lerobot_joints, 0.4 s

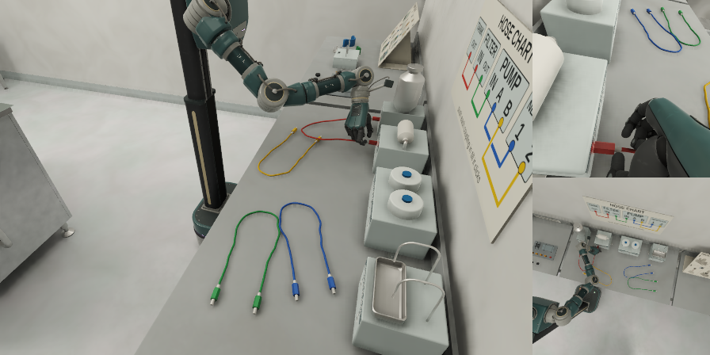R joints 48 13 -47 68 7 -106 144, 652 -148 54, 41 5 -91, -27 -95 -18, 11, tips 18 29 107, 17 66 108, 7 44 74, -10 40 66, -21 39 60. Torso joints 786. Base. Camera 622 -1171 687, -25 73 -64, 95 32 -2
{"j1.pos": 47.7, "j2.pos": 13.2, "j3.pos": -47.1, "j4.pos": 68.5, "j5.pos": 7.3, "j6.pos": -105.8, "j7.pos": 143.9, "grip.pos": 12, "thumb_x.pos": 17.6, "thumb_y.pos": 28.6, "thumb_z.pos": 106.7, "index_x.pos": 17.4, "index_y.pos": 65.9, "index_z.pos": 107.6, "middle_x.pos": 6.5, "middle_y.pos": 43.5, "middle_z.pos": 74.3, "ring_x.pos": -10.1, "ring_y.pos": 40.3, "ring_z.pos": 65.9, "little_x.pos": -21.1, "little_y.pos": 39.1, "little_z.pos": 59.6, "t1.pos": 786.3, "forward.pos": 0.0, "left.pos": 0.0, "turn_left.pos": 0.0}

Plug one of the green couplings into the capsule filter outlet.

{"j1.pos": 47.9, "j2.pos": 13.2, "j3.pos": -47.0, "j4.pos": 68.7, "j5.pos": 7.5, "j6.pos": -106.3, "j7.pos": 143.7, "grip.pos": 12, "thumb_x.pos": 17.6, "thumb_y.pos": 28.5, "thumb_z.pos": 106.7, "index_x.pos": 17.5, "index_y.pos": 65.8, "index_z.pos": 107.8, "middle_x.pos": 6.5, "middle_y.pos": 43.6, "middle_z.pos": 74.5, "ring_x.pos": -10.1, "ring_y.pos": 40.2, "ring_z.pos": 66.0, "little_x.pos": -21.6, "little_y.pos": 39.2, "little_z.pos": 59.0, "t1.pos": 827.9, "forward.pos": 0.1, "left.pos": 0.1, "turn_left.pos": 0.0}
